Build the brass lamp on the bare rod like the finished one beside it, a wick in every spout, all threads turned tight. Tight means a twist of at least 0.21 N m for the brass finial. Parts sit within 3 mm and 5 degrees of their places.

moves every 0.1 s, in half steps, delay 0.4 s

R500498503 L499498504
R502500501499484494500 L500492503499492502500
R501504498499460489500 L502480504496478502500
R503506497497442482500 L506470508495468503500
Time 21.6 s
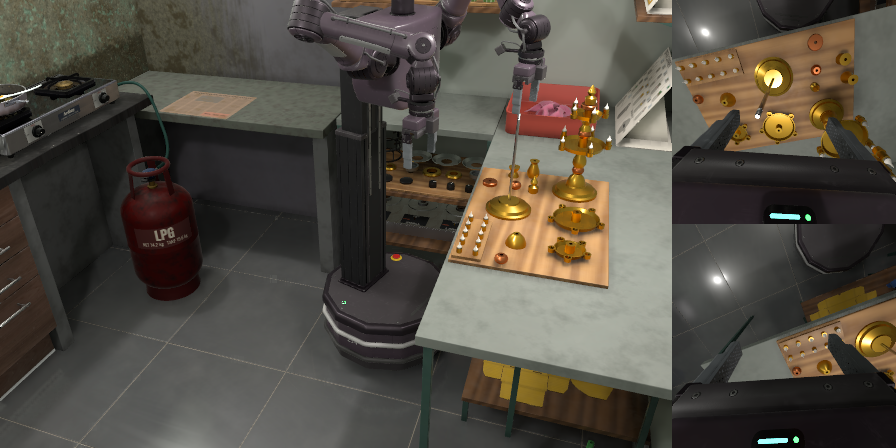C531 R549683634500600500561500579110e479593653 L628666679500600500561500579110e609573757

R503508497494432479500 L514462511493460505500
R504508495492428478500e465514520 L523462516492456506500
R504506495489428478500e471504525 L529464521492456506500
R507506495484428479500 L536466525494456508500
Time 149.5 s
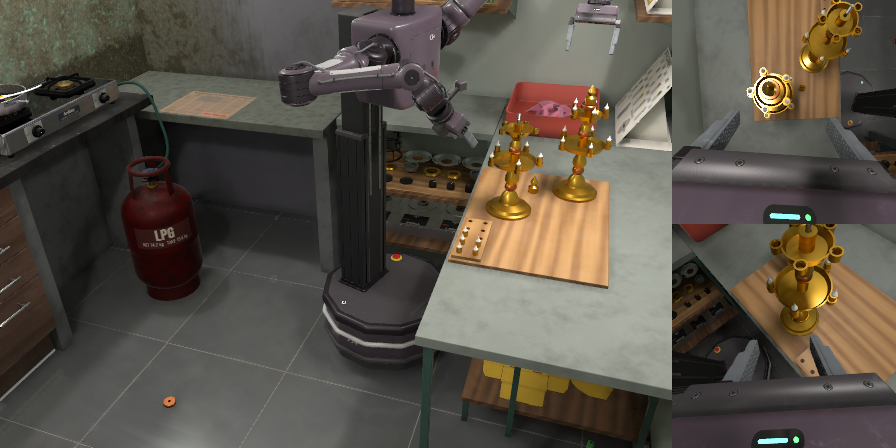C531 R582684659556575536553500416064e468631645 L680638710483593469411500546110e639583790

R423548449495508509500
R421548451495508506500
R421546451495508506500e489486520
R423544452496508507500
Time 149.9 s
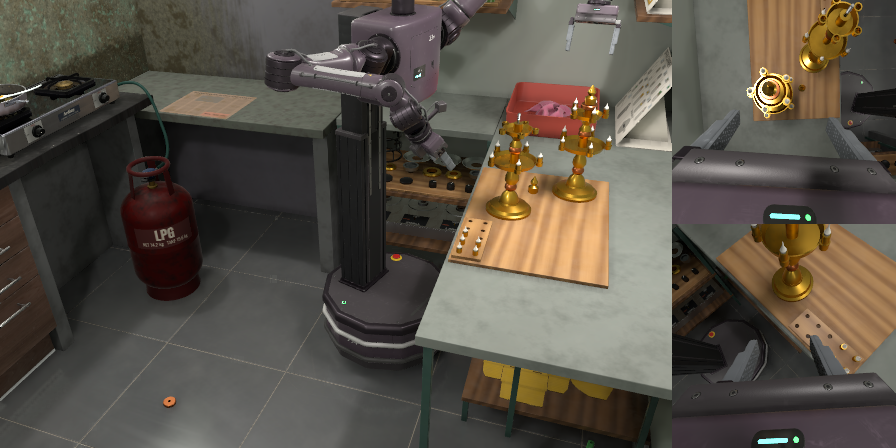C531 R566695647553579530549501413064e459624655 L680638710483593469411500546110e639584790

R426542452496508507500
R427538453496508507500
R442528463495506506500
R459520477496504505500
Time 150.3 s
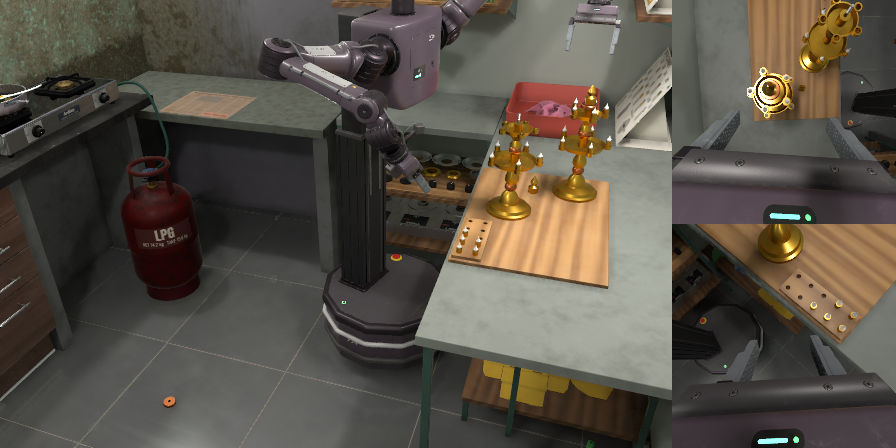C531 R549706636550583525544501410064e456619661 L680638710483593469411500546110e639583790

R479510491
R493502499
hold
hold
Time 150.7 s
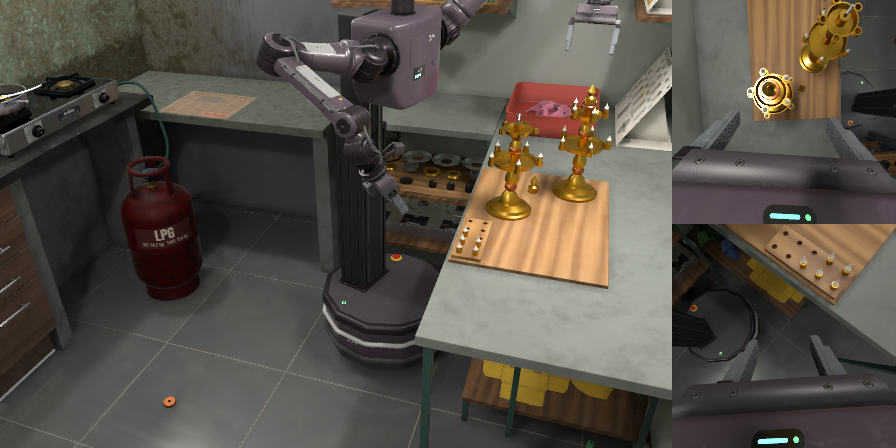C531 R534714625547586520539500408064e456616662 L680638710483593469411500546110e639583790

hold
hold
R503498503
hold
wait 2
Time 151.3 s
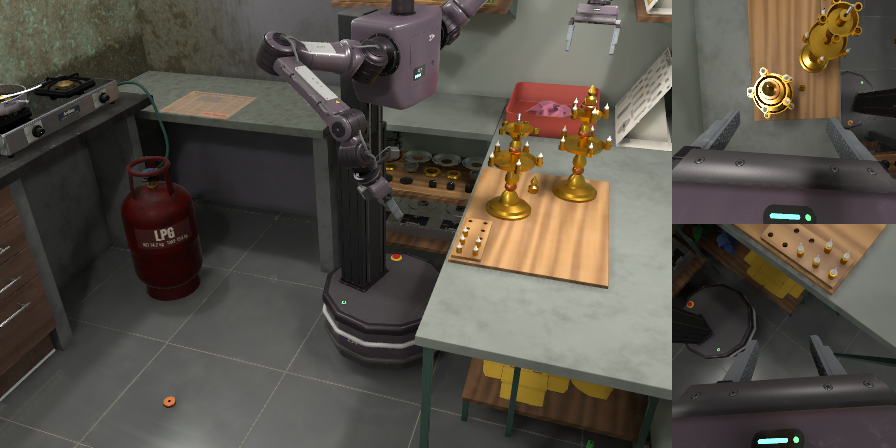C531 R531716624546586519538500407064e456616662 L680638710483593469411500546110e639583790

R493502502504520508500
R487506500509540518500e492508506
R484508497509552523500
R483510496509560523500
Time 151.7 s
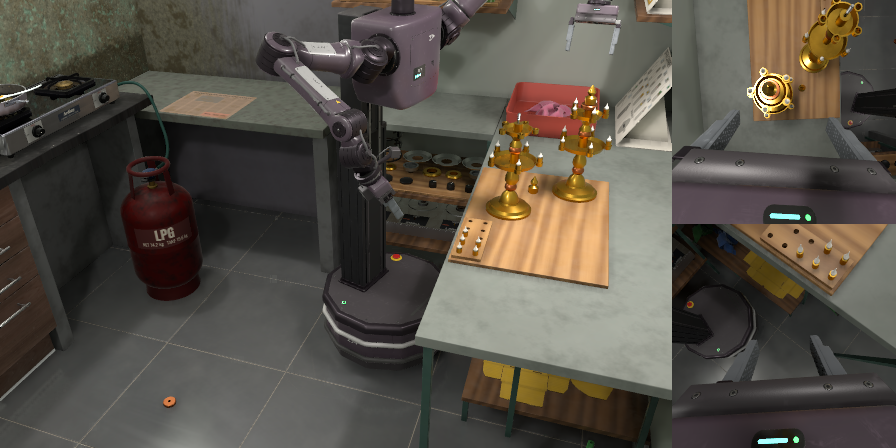C531 R531716624546586519538500407064e456616662 L680638710483593469411500546110e639583790

R480510496508564522500
R481510498506564521500
R481510498505564519500
R481510498503566518500
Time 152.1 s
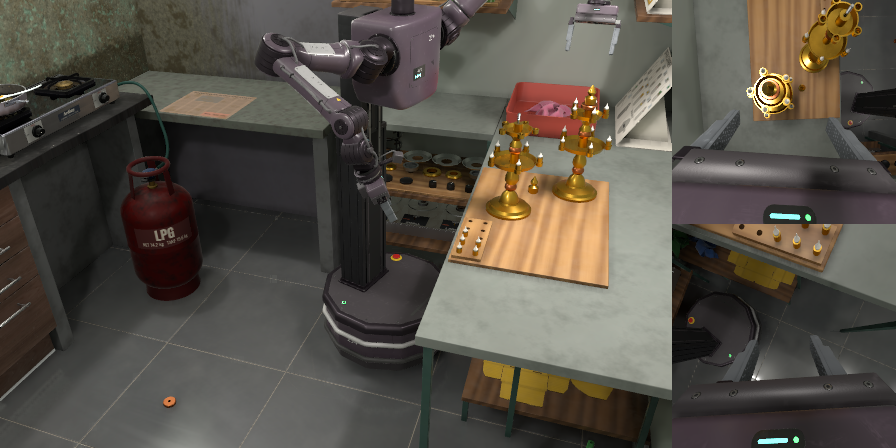C531 R529718623539591511507509401064e455617663 L680638710483593469411500546110e639584790

R481510498501566514500e497514497
R480510496498568512500
R481508495497568510500
R481508498495566509500
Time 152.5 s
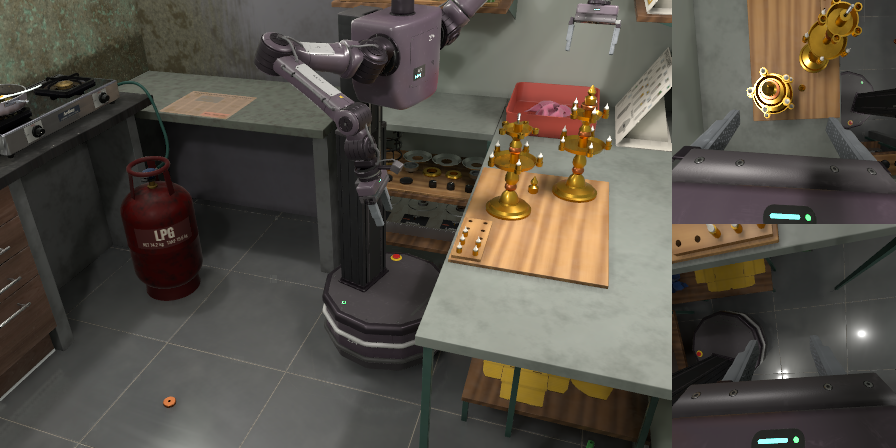C531 R524720622527596499458511410064e454617664 L680638710483593469411500546110e639584790

R484506497494560508500
R484506497493550505500
R492502501495530503500
hold
